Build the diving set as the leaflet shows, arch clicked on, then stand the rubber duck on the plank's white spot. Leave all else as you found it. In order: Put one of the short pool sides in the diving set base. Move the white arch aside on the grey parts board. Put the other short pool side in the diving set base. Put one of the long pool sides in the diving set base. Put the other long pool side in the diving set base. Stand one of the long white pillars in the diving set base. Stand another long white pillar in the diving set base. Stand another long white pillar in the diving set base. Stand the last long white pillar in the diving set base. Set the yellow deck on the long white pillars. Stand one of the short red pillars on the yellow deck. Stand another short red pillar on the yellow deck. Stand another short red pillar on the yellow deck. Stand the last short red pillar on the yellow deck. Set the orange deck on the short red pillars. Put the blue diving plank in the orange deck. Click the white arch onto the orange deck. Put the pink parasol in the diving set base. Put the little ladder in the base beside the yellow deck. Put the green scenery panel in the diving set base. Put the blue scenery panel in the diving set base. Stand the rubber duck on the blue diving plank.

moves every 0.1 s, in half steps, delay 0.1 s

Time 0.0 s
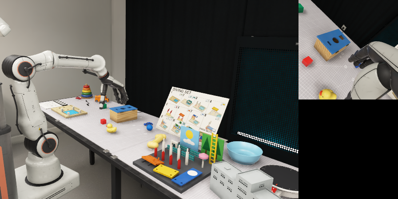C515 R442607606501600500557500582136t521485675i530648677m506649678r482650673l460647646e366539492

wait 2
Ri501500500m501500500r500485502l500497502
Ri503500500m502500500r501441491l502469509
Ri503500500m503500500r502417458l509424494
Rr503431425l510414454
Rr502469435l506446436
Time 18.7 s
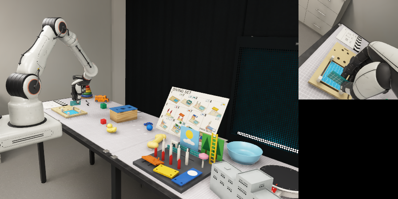C515 R368623675491600501432493573001t521554676i533577678m508576678r485561579l469559572e373497578

R498532503
R501518498
R502506497
hold
hold
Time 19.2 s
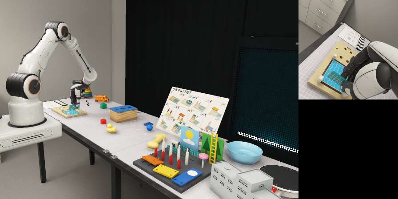C515 R366631677490599502431491572001t521554676i533577678m508576678r485561579l469559572e374501583

hold
hold
Rt499513495i499495498m500492495
R502496497
R503496495
R502498497
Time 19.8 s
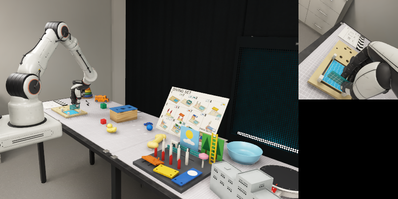C515 R367631677490599503431491572001t521554676i533577678m509576677r485561579l469559572e374501583

hold
hold
R498502496498500499500
R497506493496498500500
R495508492493498500500
R496508495493498500500
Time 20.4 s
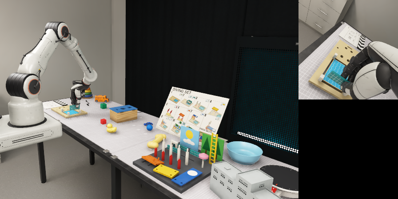C515 R367632677490600501431493572001t521554676i533577677m509576677r485561579l469559572e374502583

R498506496
R499506497
R501506498
R503504499
R501506498503500499500
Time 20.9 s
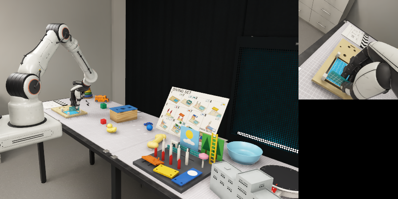C515 R366634676490599497430495571001t521554676i533577677m509576677r485561579l469559572e374504585

R499508495504500498500
R496512495505500496500
R498512496
R498514496
R499512497501500498500
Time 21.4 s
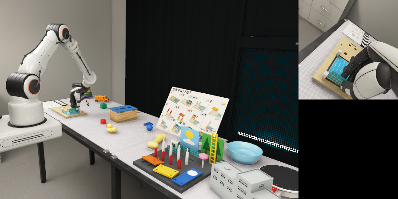C515 R366637676492600500430495571001t521554676i533577677m509576677r485561579l469559572e374504585

R499510497
R499506497
R501504498
hold
R499502497503500499500
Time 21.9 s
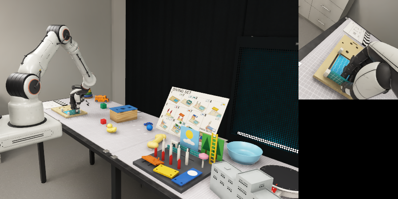C515 R366640676493600500430495571001t521554676i533577677m509576677r485561579l469559572e374505586

R498504496504500498500
hold
R501498498501500498500
R501498498
hold
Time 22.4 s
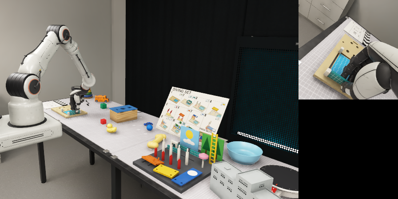C515 R366641676494600502430495571001t521554676i533577677m509576677r485561579l469559572e374505586

hold
hold
R499502497
R499506497501500498500
R499506497
R499504497503500499500t499510497i500496499m500494498
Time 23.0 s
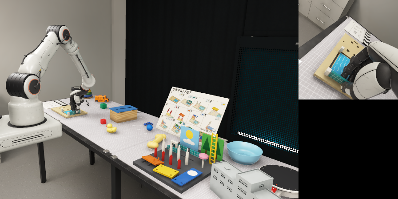C515 R366642676495600502430495571001t521554676i533577677m509576677r485561579l469559572e374505587

R499502497t500503499i500499499m500498499
R500500496t500499500i500501500m500501500
Rt500499500
Rt500498500i500502500m500502500
Rt500497500i500502500m500502500
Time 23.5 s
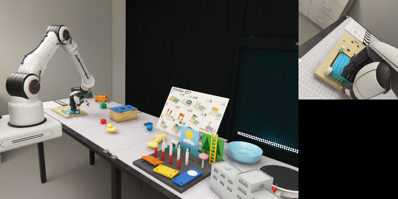C515 R366643676495600503430495571003t521553676i533578678m509578677r485561579l469559572e374506587

Rt500495500i500504500m500504499
R499500497t500494500
Rt500494501m500502500
Rt500497501i500502500m500502501r500499502l500499502
Rt500500501m500502501r501499502l499499502
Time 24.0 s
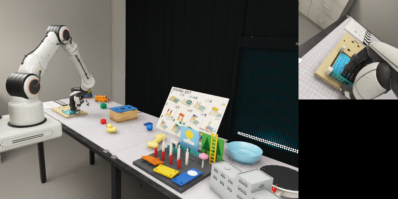C515 R366643676495600503430495571013t521547676i533583678m509582676r485561579l469559572e374506587

Rt500502500r501497509l501497507
Ri500501500m500502500l501498506
Rm500501500r499499505l502499505
Rr499500503l501500502
R499494497r500500503l501500502
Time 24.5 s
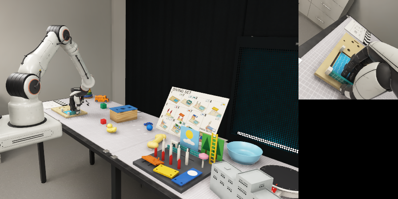C515 R366643676495600503430495571015t521548676i533584678m509584677r486558588l469557579e374506587

R499480497m500501500r500500503l501499503
R502460497r500500503l501499503
R507434492500504500500t500499500r500500503l500500502
R515416486497508501500t500496500i500504500m500503500l500500502
R536424470495518501500t500491500i500509500m500509500
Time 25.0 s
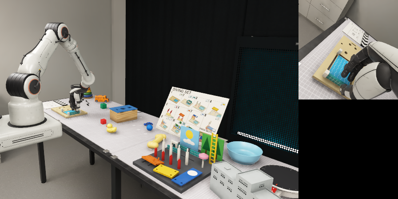C515 R366635675495600503431494572015t521548676i533585678m509585677r486558593l470556583e373501583

R557448455492528502500t500486500i500514500m500514500
R569466448491534504500t500485500i500515500m500515500
R567478447490536506500
R570482446490536506500
R567482447491536504500
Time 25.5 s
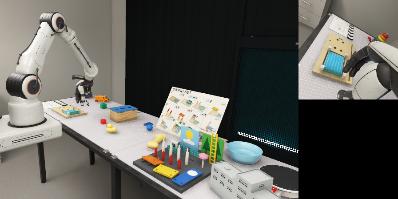C515 R381622664492600499452497588050t521531676i533602678m509603677r486558594l470556584e374490568

R567484447490536501500
R568486445490536501500
R570486446490536501500
R571486444490534501500
R569488443491534499500
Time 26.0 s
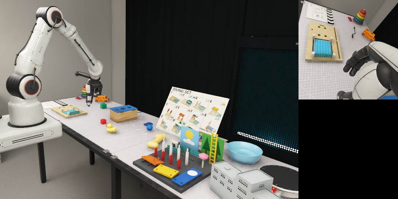C515 R399618650487599495485503599053t521529676i533604678m509604677r486558594l470556584e375485557

R572490443491536499500
R569490443491536499500
R572490443492536498500
R571492444492534498500
R570494442490536497500
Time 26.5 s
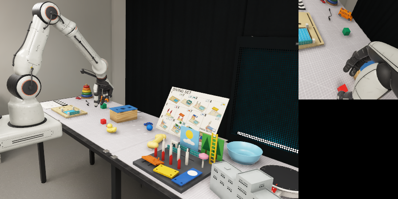C515 R418615635484599494519509598053t521529676i533604678m509604677r486558594l470556584e375481547

R569494443491536495500
R568494445491534495500
R568496445490536497500
R567496447490536494500
R568496445490536494500
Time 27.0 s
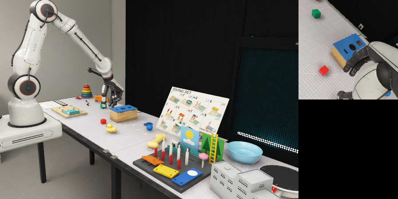C515 R436613620483598493551515585053t521529676i533604678m509604677r486558594l470556584e374480542

R569496443491536495500
R567498447491534495500
R565498446491536492500
R568498445491536492500
R568498445491536492500
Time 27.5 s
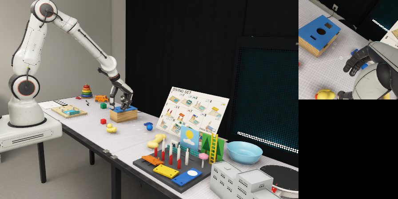C515 R454613605484598493577517562053t521529676i533604678m509604677r486558594l470556584e376480539

R569500443490536494500
R569498443491536492500
R569498443492536493500
R569500443492536493500
R571502444492536493500
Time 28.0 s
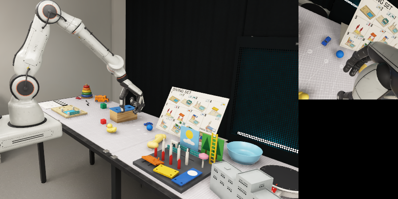C515 R472612591485599493594517531053t521529676i533604678m509604677r486558594l470556584e381481539

R571502444492536493500
R569502443493536491500
R570502442493538491500
R570504442495538492500
R569506443496536491500
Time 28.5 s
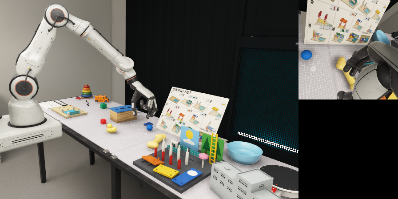C515 R491613576487599494599513496053t521529676i533604678m509604677r486558594l470556584e390485541

R569506443496536491500
R569508443496536491500
R569510443498536492500
R565510446499536490500
R563510445499536490500
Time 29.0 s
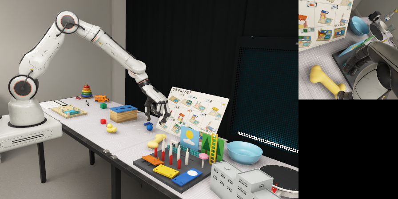C515 R510615561490599497593508463053t521529676i533604678m509604677r486558594l470556584e402492541

R563510445499536490500
R566512444499538490500
R563514449498536492500
R556518454500530493500
R544526461500524493500
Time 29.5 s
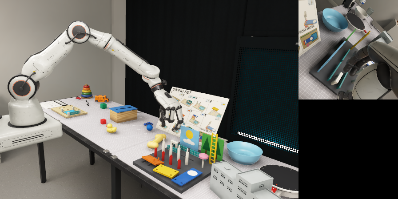C515 R529619546497600499575502433053t521529676i533604678m509604677r486558594l470556584e415503541

R526532476499516495500
R509532493
R500518500
hold
R497498501
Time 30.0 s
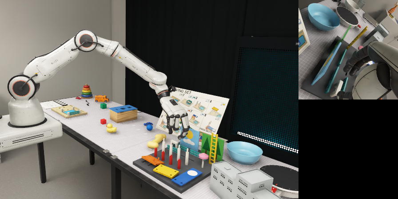C515 R536626541499600500566500425053t521529676i533604678m509604677r486558594l470556584e422511541

hold
hold
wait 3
R496498500
R495498501
hold
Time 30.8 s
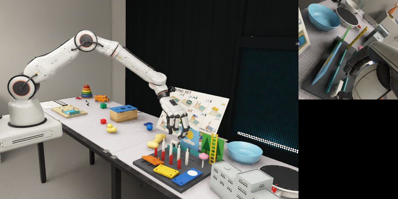C515 R535626541500600500566500425053t521529676i533604678m509604677r486558594l470556584e422511541

hold
hold
R498506499
R496516500502498501500
R495522501
R496522502
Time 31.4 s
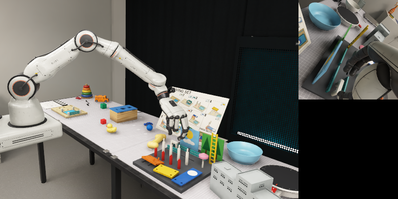C515 R535628541499600500567501425053t521529676i533604678m509604677r486558594l470556584e423512541

R497524501
R498526499
R498524499
R498520499
R497510501
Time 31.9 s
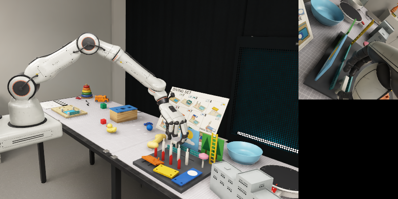C515 R535635541499600500567501426053t521529676i533604678m509604677r486558594l470556584e425515542

hold
hold
R498498499t500503500i500499500m500498500
Rt500506500i500496500m500496500
hold
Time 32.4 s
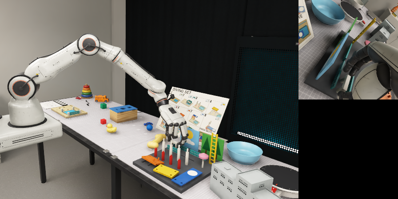C515 R535637541499600500567501426052t521530676i533603678m509603677r486558594l470556584e425515542

Rt500504500i500496500m500496500
Rt500503500i500496500m500496500
Rt500503500
Rt500498500i500496500m500501500
Ri500496500m500502500
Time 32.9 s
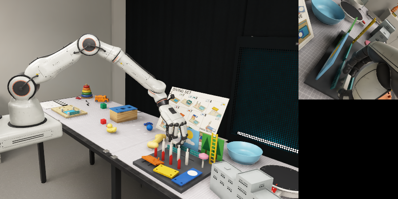C515 R535637541499600500567501426041t521535677i533597678m509599678r486558594l470556584e425516542

hold
Ri500496500
Ri500496500
hold
Ri500496500
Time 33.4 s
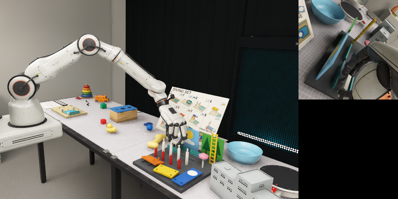C515 R535637541499600500567501426041t521533676i533591678m509600678r486558594l470556584e425516542

Ri500496500
Ri500496500
Ri500496500
Ri500496500
Ri500496500
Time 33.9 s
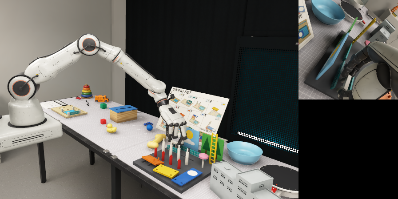C515 R535637541499600500567501426038t521533676i533585678m509600678r486558594l470556584e425516542

Ri500496500
Ri500496500
Ri500496500
Ri500495500
Ri500495500
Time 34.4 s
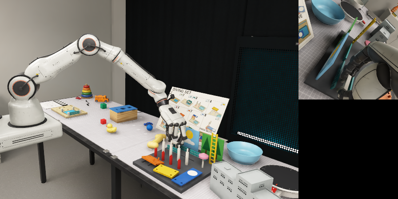C515 R535637541499600500567501426035t521533676i534579678m509600678r486558594l470556584e425516542

Rt500502500i500499500
Rt501506499i500500499m500497499r500500499l500500499
Rt500503500i500498500m500498500r500499500l501500500
Rm500500501
Rt500503500i499500500m500499500
